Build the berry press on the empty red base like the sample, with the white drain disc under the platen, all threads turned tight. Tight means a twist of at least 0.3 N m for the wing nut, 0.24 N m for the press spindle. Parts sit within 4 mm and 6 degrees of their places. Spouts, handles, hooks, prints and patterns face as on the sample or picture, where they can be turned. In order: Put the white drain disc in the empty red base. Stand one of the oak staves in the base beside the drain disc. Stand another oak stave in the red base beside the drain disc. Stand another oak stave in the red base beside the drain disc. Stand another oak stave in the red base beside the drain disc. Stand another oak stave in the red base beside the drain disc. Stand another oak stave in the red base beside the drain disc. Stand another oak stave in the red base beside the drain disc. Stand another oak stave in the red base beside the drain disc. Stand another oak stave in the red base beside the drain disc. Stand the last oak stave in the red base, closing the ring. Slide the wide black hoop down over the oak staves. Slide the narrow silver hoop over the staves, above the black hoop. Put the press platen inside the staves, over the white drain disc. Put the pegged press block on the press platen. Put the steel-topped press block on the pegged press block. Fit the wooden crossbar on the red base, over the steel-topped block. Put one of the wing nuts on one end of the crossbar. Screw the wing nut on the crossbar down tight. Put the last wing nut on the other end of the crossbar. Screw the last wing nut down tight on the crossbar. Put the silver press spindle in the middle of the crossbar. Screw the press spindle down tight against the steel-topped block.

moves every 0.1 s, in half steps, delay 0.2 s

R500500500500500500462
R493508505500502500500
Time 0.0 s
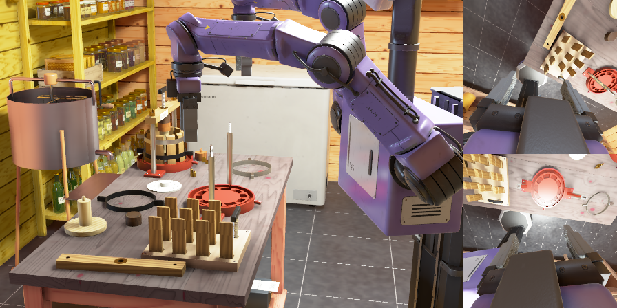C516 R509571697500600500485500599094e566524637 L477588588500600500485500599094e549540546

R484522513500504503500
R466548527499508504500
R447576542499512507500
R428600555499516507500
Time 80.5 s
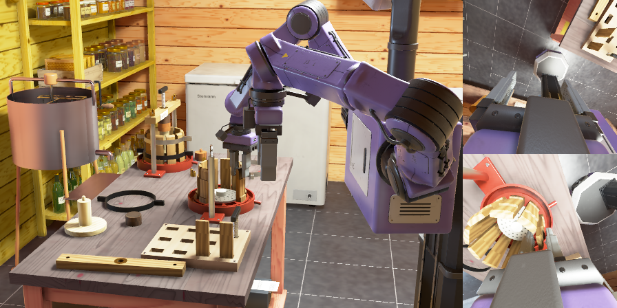C516 R507650703500600499587500451027e550531669 L517594542500600500498500600094e572551480

R500462497
R496432482500490500500
R491410460500478500500e558466462
R481416421500454500500e559468455
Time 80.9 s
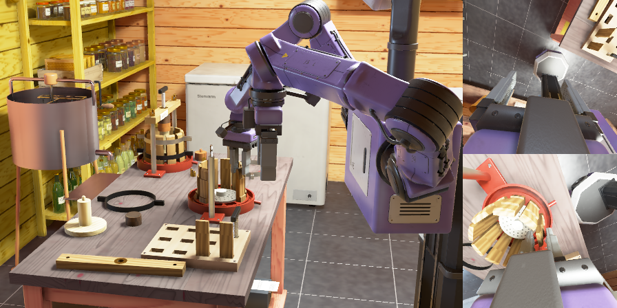C516 R507647703500600499587500452027e551530669 L517594542500600500498500600094e572551480

R472438384501434498503e548478456
R466472356501418498500
R460494344501412498500
R459508340500410500500
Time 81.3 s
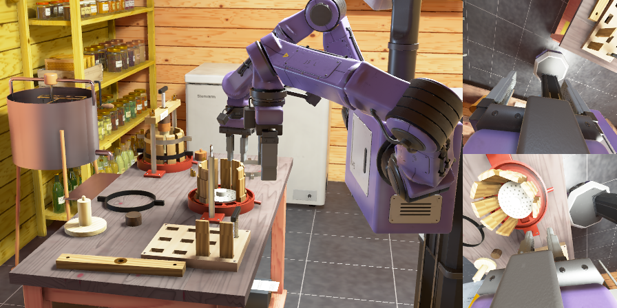C516 R504634690500600500597500475030e560525662 L518594542500600500498500600094e572551480

R460514338498408499500
R461516337497408500500
R461516337497408500500
R459516335497408500500
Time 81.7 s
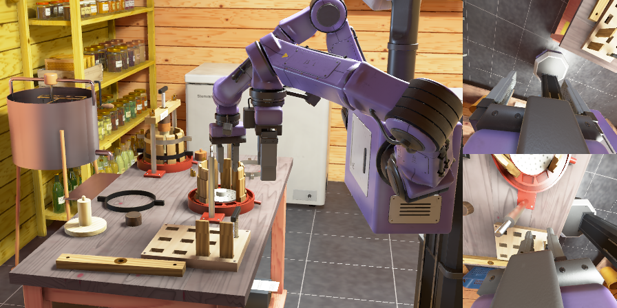C516 R497635664501600501597499526030e560525655 L518594542500600500498500600094e572551480

R458514337497408500500
R459514335497408500500
R460516338497410500500
R462520345497414500500
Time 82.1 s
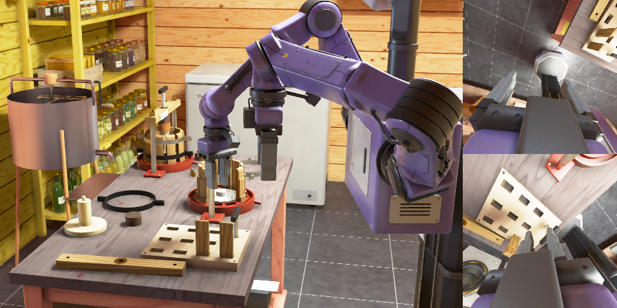C516 R490637638501600501571499570030e555528650 L518594542500600500498500600094e572551480

R465526357497420500500
R473532392497440500500
R482536430499460502500e460538483
R492530465e471524498
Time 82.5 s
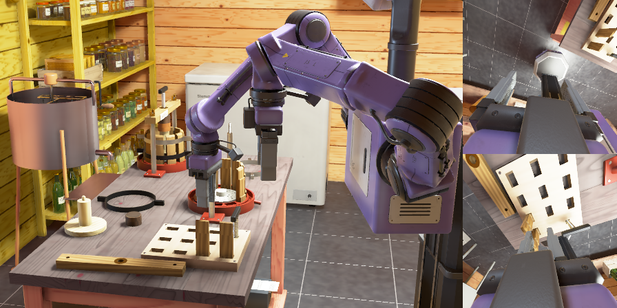C516 R484640614501600501531499595030e546535643 L518594542500600500498500600094e572551480

R497518485499492502500e483512505
Re495504503
hold
hold
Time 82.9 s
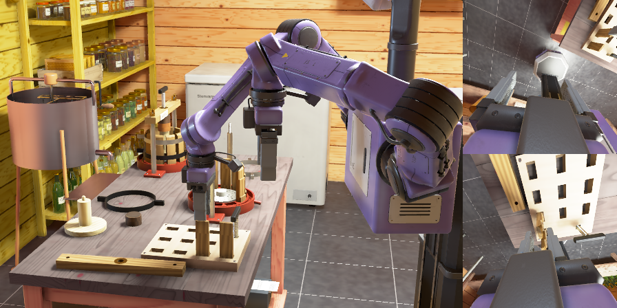C516 R483644607500600501519499598030e541540641 L517594542500600500498500600094e572551480

hold
hold
R500516503
R500532503
R500546503
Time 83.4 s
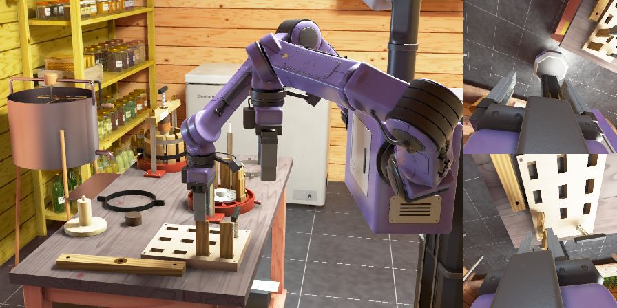C516 R483645607500600500519500598030e541540641 L518594542500600500498500600094e572551480

R499548502
R499534502
R500518500499500502470
hold
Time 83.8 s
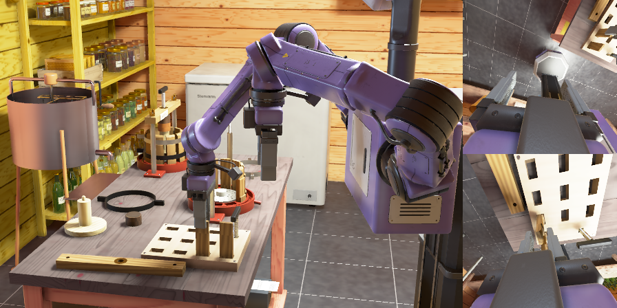C516 R483650607500600500519500598030e539543640 L517594542500600500498500600094e572551480

hold
hold
R500496500
R500480500
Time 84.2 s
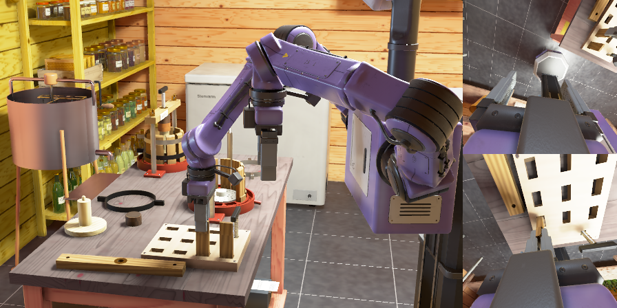C516 R483653607499600500519500598010e538544640 L518594542500600500498500600094e572551480

R500456503500502500500
R503420515500510500500
R507396533500526497500
R514398572500558497500
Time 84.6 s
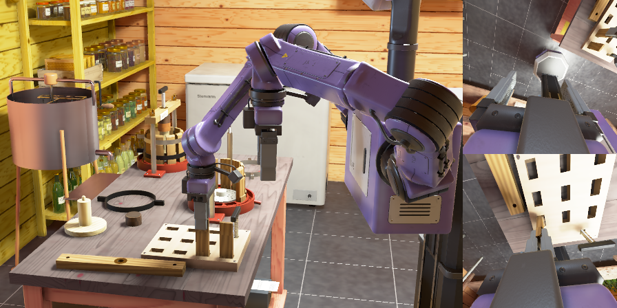C516 R482649607499600500519500598010e540541641 L517594542500600500498500600094e572551480

R520422610500590497500
R526456641500612500500
R529480653500624500500
R530494656501626498500
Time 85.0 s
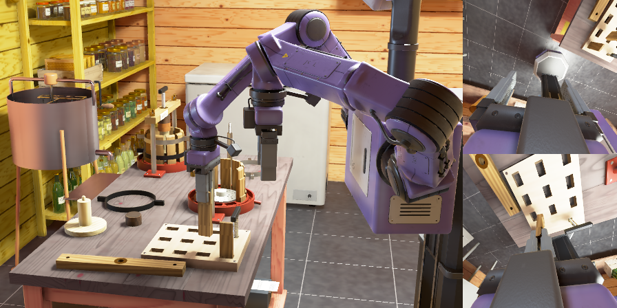C516 R484635616500600500543500590010e548533645 L518594542500600500498500600094e572551480

R530498656501628498500
R528500655501626498500
R530500656503626500500
R530502656503626500500
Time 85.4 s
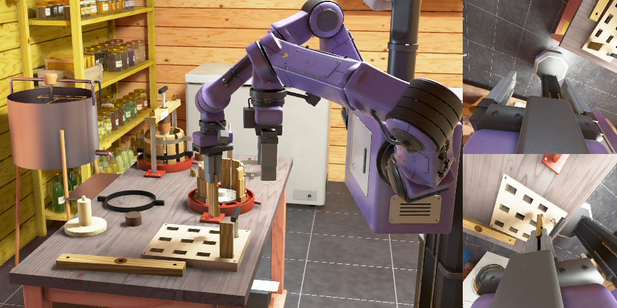C516 R489632641500600499591500542010e556528649 L518594542500600500498500600094e572551480

R530502656503626500500
R530506656503626500500
R529514653501624498500
R527534644503616500500
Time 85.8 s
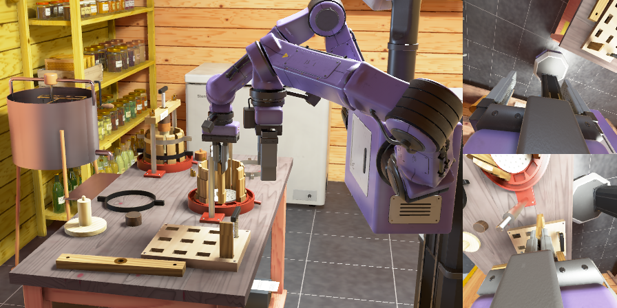C516 R494632666500600500596500472010e559527650 L518594542500600500498500600094e572551480

R523556625502602501500
R516566589503572500500
R510562551503540500500
R504542521503516500500
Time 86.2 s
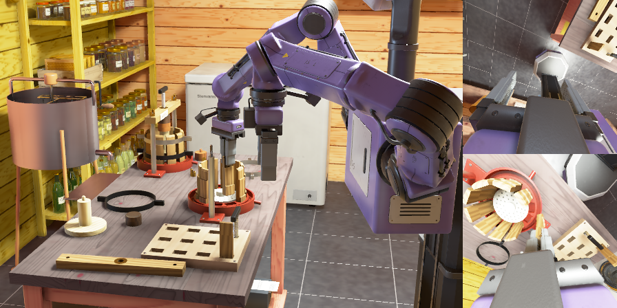C516 R499638691500600499553499415010e550530655 L518594542500600500498500600094e572551480

hold
hold
hold
hold
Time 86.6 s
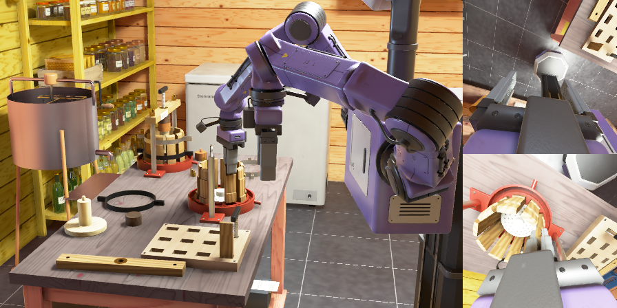C516 R500645696500600500543500409010e547532657 L517594542500600500498500600094e572551480

hold
hold
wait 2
R500502500
R500506503499500502500
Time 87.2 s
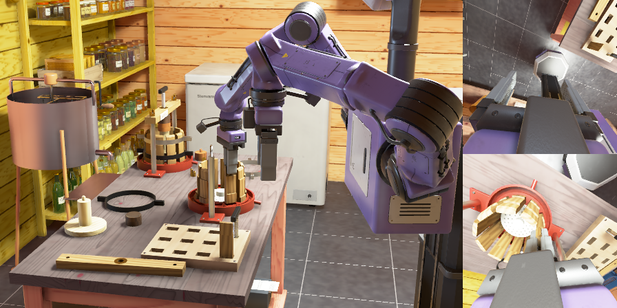C516 R500645696500600500543500410010e547533657 L518594542500600500498500600094e572551480

R500512503
R502514501
R500516500
R500516500
R500516500
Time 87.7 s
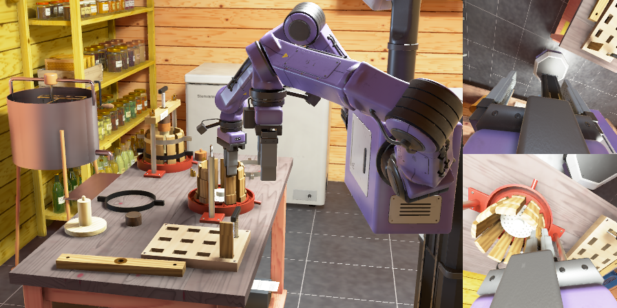C516 R500646696499600500543500409010e546533658 L518594542500600500498500600094e572551480

R500514500
R500510500
R500506500
hold
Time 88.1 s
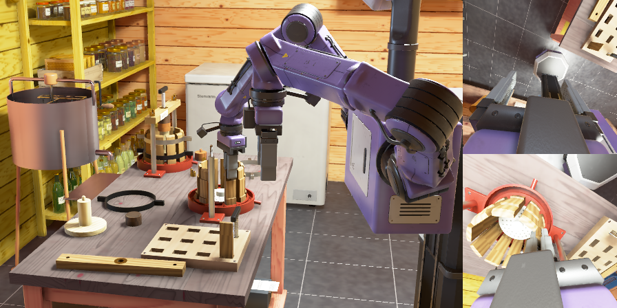C516 R500649696499600500543500410010e545534659 L517594542500600500498500600094e572551480

hold
R500502500500500500517
hold
hold
hold
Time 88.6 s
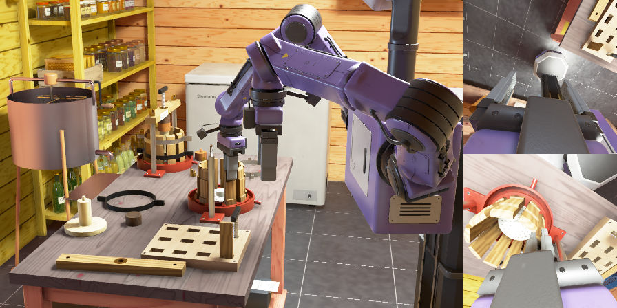C516 R500650696500600500543500410019e544534659 L518594542500600500498500600094e572551480

R500490500
R500472500
R499446492500494500500
R500418474500480500500
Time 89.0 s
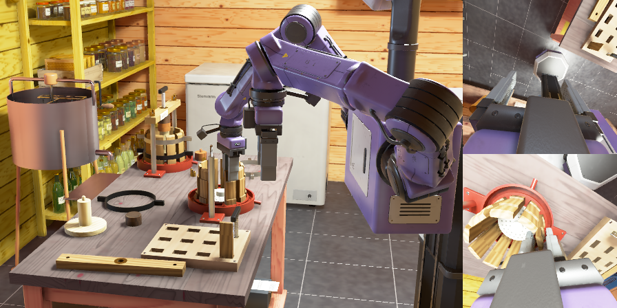C516 R500650696500600500543500410027e544534659 L518594542500600500498500600094e572551480

R500412442500456500500
R500428403500424500500
R501456370498400499503
R499484354500386497500e549480480
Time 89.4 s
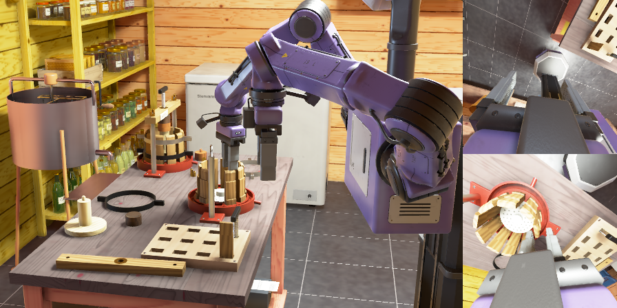C516 R499637691499600500555500416027e554528653 L517594542500600500498500600094e572551480

R496502347498380499500
R496510347498378499500
R496514347498378499500
R498514345500378500500
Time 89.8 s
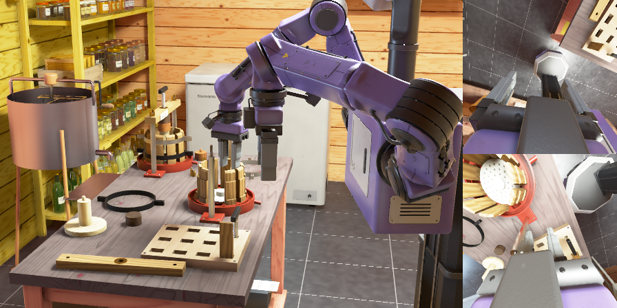C516 R499634671500600500590500456030e560526650 L518594542500600500498500600094e572551480

R498514345500380500500
R496514344497380500500
R496514344498380499500
R496516344497378500500
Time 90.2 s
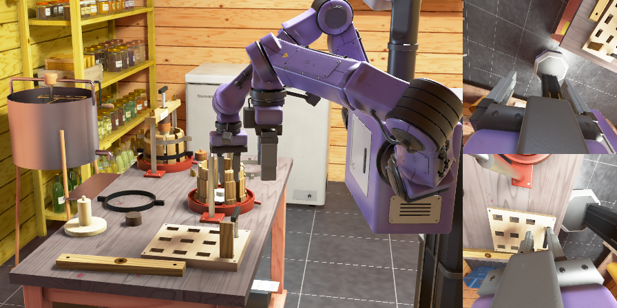C516 R498636646500600501597500523030e562526647 L518594542500600500498500600094e572551480

R498518348498380499500e452524493
R499522356497388500500e442530500
R498528376498406499500
R497534413497434500500
